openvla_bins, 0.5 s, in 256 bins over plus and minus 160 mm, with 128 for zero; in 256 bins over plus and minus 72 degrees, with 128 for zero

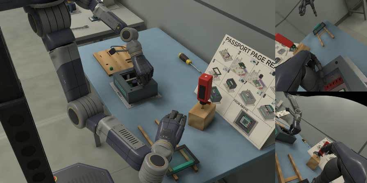R 106 137 979, 26 22 94, 21 -96 16, 96, tips 15 -12 123, 21 106 124, 4 106 125, -13 107 122, -28 104 102. L 21 -26 1343, 11 82 56, -42 -47 78, 0, tips 18 -36 106, 19 -54 109, 7 -45 63, -10 -43 56, -22 -42 51. Base. Camera 845, -6 -81 -59

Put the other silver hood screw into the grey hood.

128 128 128 128 128 128 255 128 128 128 128 128 128 128 128 128 128 128 128 128 128 128 128 128 128 128 128 128 23 127 138 131 126 116 131 128 129 132 129 130 132 128 130 130 128 128 128
